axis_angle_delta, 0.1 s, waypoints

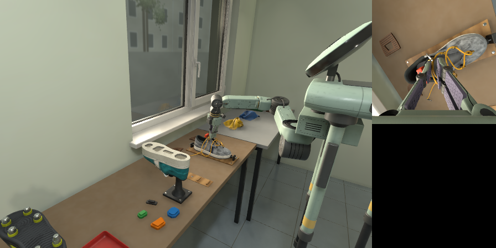R 730 -205 901, 14 -18 -97, -88 43 -20, 13. Base. Camera 157 1003 1439, 51 -79 -33, -83 -55 3

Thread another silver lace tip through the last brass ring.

position: -0.1 0.0 0.7; rotation: 0.63 -0.16 0.76 3.8
base: 0.0 0.0 0.0
